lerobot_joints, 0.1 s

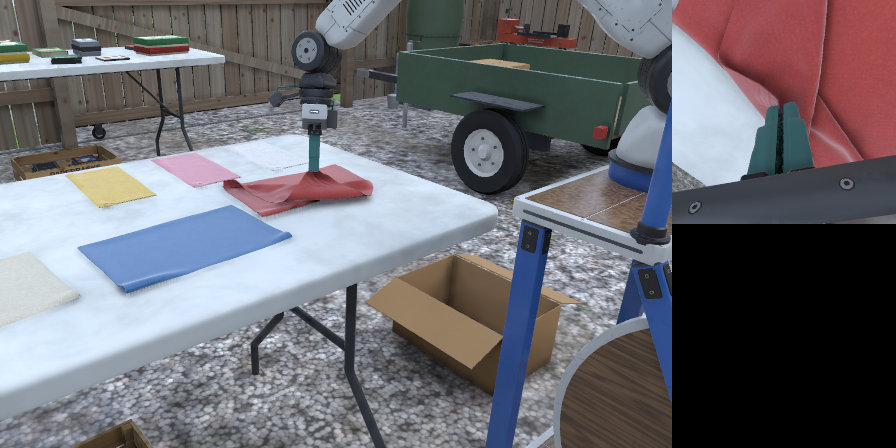R joints -35 44 92 19 49 -30, 734 382 808, -19 17 -97, 75 -61 -26, 2. Camera -160 1045 1159, 71 -58 -40, -62 -78 2
{"j1.pos": -34.6, "j2.pos": 43.8, "j3.pos": 91.9, "j4.pos": 19.2, "j5.pos": 49.3, "j6.pos": -29.7, "grip.pos": 2}

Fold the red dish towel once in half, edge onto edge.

{"j1.pos": -29.4, "j2.pos": 46.0, "j3.pos": 87.8, "j4.pos": 23.7, "j5.pos": 54.4, "j6.pos": -34.5, "grip.pos": 4}
